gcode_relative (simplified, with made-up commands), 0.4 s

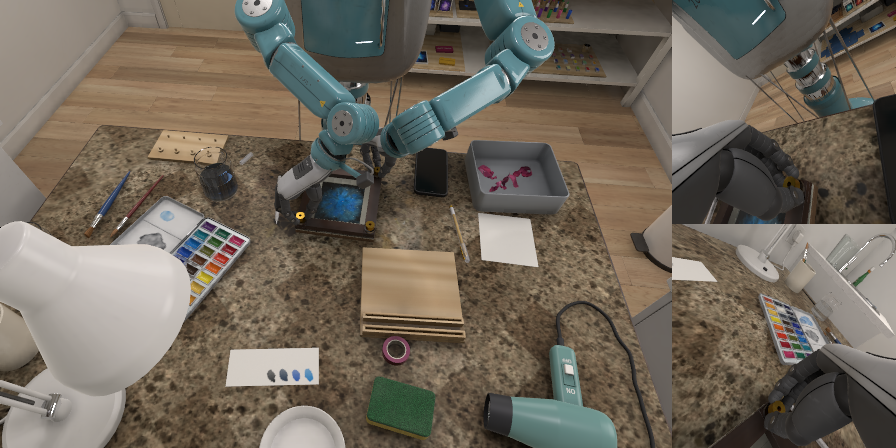R 589 -33 47, 1 0 -100, 34 -94 0, 9, tips 15 35 124, 24 59 126, 7 59 126. L 444 112 48, -1 0 -100, 77 64 -1, 8, tips 16 -36 124, 24 -59 125, 5 -58 125. Base. Camera 1072 98 672, -60 -8 -80, -12 99 0

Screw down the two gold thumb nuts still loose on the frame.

T1 G91 G1 X-0.6 Y-0.6 Z0.1 A0.0 B-0.1 C3.9 S12.5
T1 M100 (thumb) -0.3 -10.1 2.7
T1 M100 (index) 1.2 5.9 1.4
T1 M100 (middle) 0.3 6.3 2.3
T2 G91 G1 X-1.6 Y0.2 Z-0.1 A0.0 B0.0 C4.1 S11.6
T2 M100 (thumb) 2.1 12.0 3.4
T2 M100 (index) 1.3 -6.9 2.0
T2 M100 (middle) -0.6 -6.6 2.6
